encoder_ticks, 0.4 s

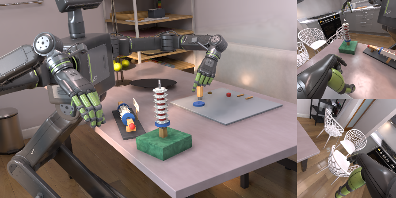R joints 93 112 -64 130 -95 84 -142, 299 -462 267, 0 0 -100, 94 -35 -1, 96, tips 15 -12 123, 21 106 124, 4 106 125, -13 107 122, -28 104 102. L joints 82 52 -81 79 129 -89 -46, 435 228 155, -45 -6 -89, -14 99 0, 44, tips 15 -7 124, 15 -87 126, 6 -43 75, -10 -40 66, -21 -39 59. Torso joints 333. Base. Camera 816 -1284 604, -35 89 -30, 93 35 -8
3106,3317,1321,3523,966,3004,437,96,15,-12,123,21,106,124,4,106,125,-13,107,122,-28,104,102,2981,2641,1130,2944,3517,1035,1521,44,15,-7,124,15,-87,126,6,-43,75,-10,-40,66,-21,-39,59,333,0,0,2048

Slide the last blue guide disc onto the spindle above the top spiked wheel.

3106,3316,1323,3522,966,3006,436,96,15,-12,123,21,106,124,4,106,125,-13,107,122,-28,104,102,2928,2679,1133,2778,3481,922,1287,43,15,-7,124,15,-87,126,6,-43,74,-10,-40,66,-21,-39,59,333,0,0,2048
